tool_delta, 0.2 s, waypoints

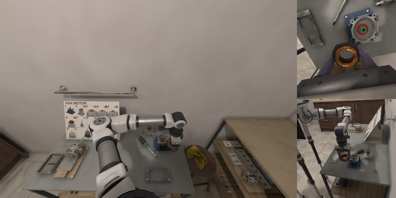R 149 597 341, 0 100 0, 3 0 100, 69. Base. Camera 712, 0 58 81, 100 0 0

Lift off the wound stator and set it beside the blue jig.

R474467518500500500490
